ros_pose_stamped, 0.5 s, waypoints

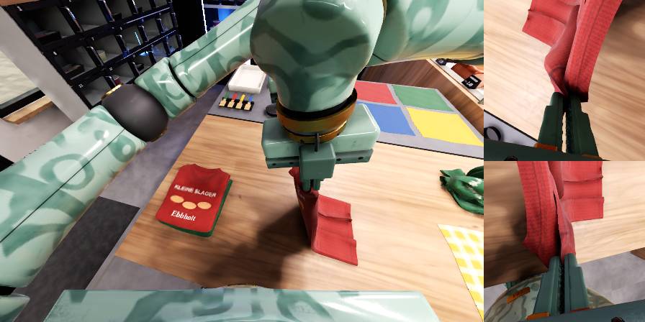R 283 -111 1126, -4 -30 -95, -13 -94 30, 3. L 446 -136 1119, -6 -31 -95, 12 94 -31, 6. Base. Head 0 52. Camera 148 0 1352, 62 0 -78, 0 -100 0
right_pose: {position: {x: 0.2834, y: -0.1113, z: 1.1257}, orientation: {x: 0.986, y: -0.068, z: -0.009, w: 0.151}}
right_gripper: {position: 0.0032}
left_pose: {position: {x: 0.4463, y: -0.1364, z: 1.1190}, orientation: {x: -0.062, y: -0.986, z: 0.157, w: 0.019}}
left_gripper: {position: 0.0057}
base: {forward: 0.0000, left: 0.0000, turn_left: 0.000}
head: {pan: 0.002, tilt: 0.901}

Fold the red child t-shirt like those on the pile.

right_pose: {position: {x: 0.2951, y: -0.1219, z: 1.1988}, orientation: {x: 0.987, y: -0.003, z: 0.002, w: 0.159}}
right_gripper: {position: 0.0000}
left_pose: {position: {x: 0.4624, y: -0.1262, z: 1.1925}, orientation: {x: 0.002, y: -0.987, z: 0.162, w: 0.010}}
left_gripper: {position: 0.0069}
base: {forward: 0.0000, left: 0.0001, turn_left: 0.000}
head: {pan: 0.005, tilt: 0.901}
